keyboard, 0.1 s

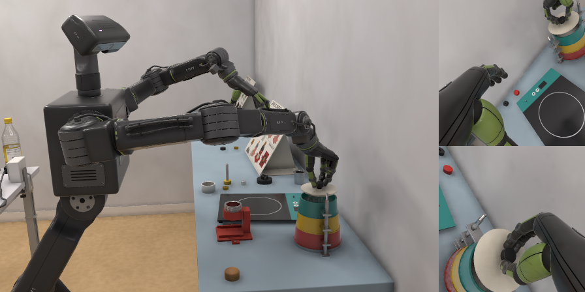R 282 472 1322, 2 100 -1, 83 -1 56, 17, tips 15 30 124, 24 62 125, 6 63 125, -10 43 56, -22 42 50. L 85 323 1611, 0 100 1, -96 0 28, 96, tips 15 24 116, 21 -118 117, 4 -118 118, -12 -119 114, -28 -115 94. Base. Camera 664, -1 26 97, 100 3 0

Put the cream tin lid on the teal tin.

R> s1 x15 L> s1
